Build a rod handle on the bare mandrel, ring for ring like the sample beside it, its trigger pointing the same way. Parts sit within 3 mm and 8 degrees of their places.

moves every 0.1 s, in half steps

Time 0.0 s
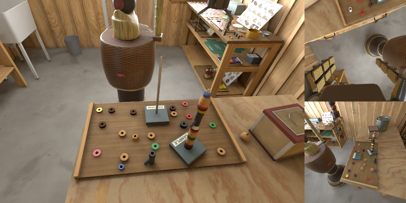C543 R579579465500600500402500518132e494455496

R498496502500500500460
R494504489500496500460
R486516468500492500460
R477532445500484500500
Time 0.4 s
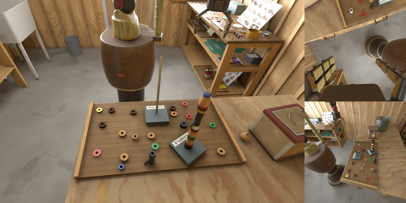C543 R577582460500600500401500514130e495455494

R470542425498478500500
R467548414498472500460
R467546414498466500460
R467546418496464501460
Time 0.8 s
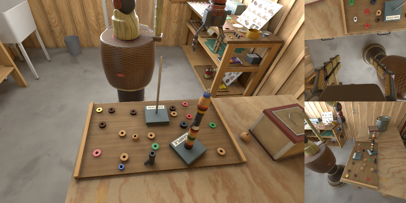C543 R570593441500600500400500491098e498459486

R467544420496464499460
R468540424496464499460
R470538425496462499464
R472538427496462499500
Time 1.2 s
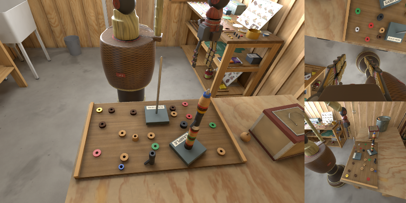C543 R564602424501600499407501464061e501463476

R473536429496462499500
R473536429496462499500
R473536429496464499500
R473536429496464499500
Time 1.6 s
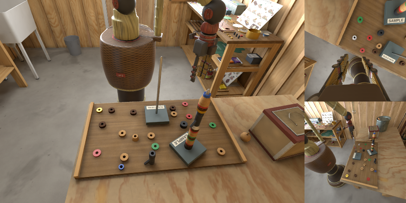C543 R558611408502600498420501439048e503469466

R472536427496462499500
R472538425496462499500
R470542421496464499500
R469544417498464498500
